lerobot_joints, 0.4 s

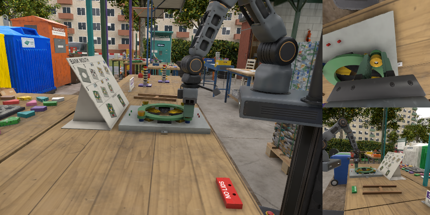R joints -33 34 123 0 22 -159, 370 205 66, 1 0 -100, -21 98 0, 27. Torso joints 589. Base. Camera 222 1007 302, 30 -92 -26, -95 -32 3
{"j1.pos": -33.4, "j2.pos": 34.5, "j3.pos": 122.7, "j4.pos": -0.1, "j5.pos": 22.4, "j6.pos": -158.8, "grip.pos": 29, "t1.pos": 589.1, "forward.pos": 0.0, "left.pos": 0.0, "turn_left.pos": 0.0}

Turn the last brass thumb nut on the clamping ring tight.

{"j1.pos": -33.6, "j2.pos": 34.6, "j3.pos": 122.6, "j4.pos": -0.8, "j5.pos": 22.7, "j6.pos": -109.5, "grip.pos": 20, "t1.pos": 589.2, "forward.pos": 0.0, "left.pos": 0.0, "turn_left.pos": 0.0}
